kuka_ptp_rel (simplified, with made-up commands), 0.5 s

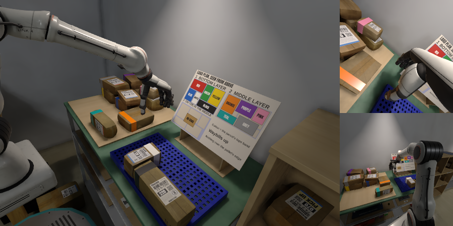R joints 22 11 101 10 41 -44, 656 -168 173, -2 0 -100, 100 -2 -2, 114, tips 21 -1 177, 30 134 178, 5 134 178, -18 135 173, -39 136 151. Torso joints 476. Base. Camera 67 -735 625, 68 53 -51, 65 -76 8

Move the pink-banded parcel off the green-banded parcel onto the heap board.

PTP_REL {A1 -10.79, A2 8.04, A3 -11.88, A4 -9.89, A5 1.86, A6 14.51}
